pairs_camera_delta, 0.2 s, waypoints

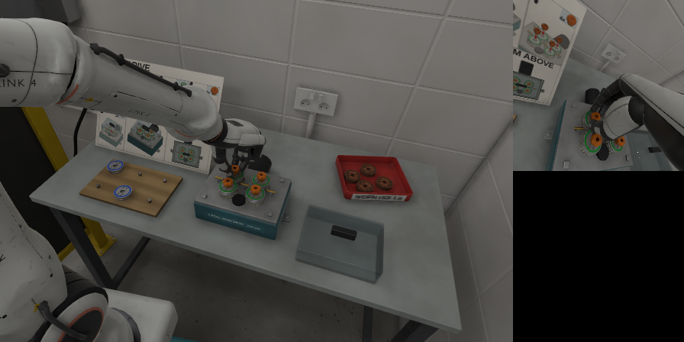R -59 -12 850, -1 69 72, 63 -55 54, 16, tips 21 46 176, 35 83 178, 9 84 178, -14 61 80, -31 59 72. Base. Camera 699, 4 -73 -68

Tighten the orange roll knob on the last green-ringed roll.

position x=+0 y=+0 z=-1 rotation rx=-1.5 ry=+15.4 rz=+14.0 grip=-15 thumb thumb_x=+3 thumb_y=+27 thumb_z=-10 index index_x=-3 index_y=-13 index_z=-5 middle middle_x=-1 middle_y=-15 middle_z=-6 ring ring_x=+0 ring_y=+0 ring_z=+0 little little_x=+1 little_y=+0 little_z=+1 | base forward=+0 left=+0 turn_left=+0.0
